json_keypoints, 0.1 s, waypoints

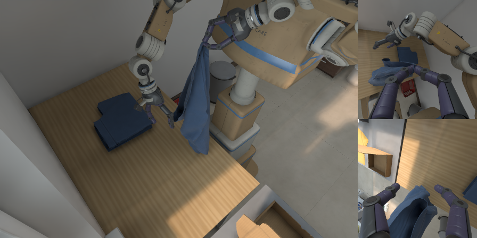R 506 -8 382, -6 42 -91, 26 -87 -42, 76, tips 0 -47 146, 0 46 147. L 325 -16 670, 47 -61 -64, -21 -78 59, 0, tips 0 1 141, 0 -9 148. Base. Camera 833 445 1157, -40 -44 -80, -78 63 4
{"right": {"points": [512.8, -58.4, 490.5, 493.6, 33.7, 401.9, 518.5, -49.4, 361.8], "thumb": [0.0, -46.6, 146.3], "index": [0.0, 45.5, 146.9]}, "left": {"points": [268.5, 57.0, 747.1, 322.6, -23.9, 676.2, 326.8, -8.3, 664.4], "thumb": [0.0, 0.6, 140.8], "index": [0.0, -9.0, 147.7]}, "base": [0.0, 0.0, 0.000]}

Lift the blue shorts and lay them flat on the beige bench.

{"right": {"points": [513.0, -57.4, 490.7, 493.8, 34.3, 401.7, 518.1, -49.2, 361.9], "thumb": [0.0, -46.0, 146.2], "index": [0.0, 45.9, 146.9]}, "left": {"points": [268.5, 57.5, 747.7, 322.5, -23.5, 676.8, 326.7, -7.9, 664.9], "thumb": [0.0, -20.0, 126.7], "index": [0.0, 36.7, 110.0]}, "base": [0.6, -0.5, -0.001]}
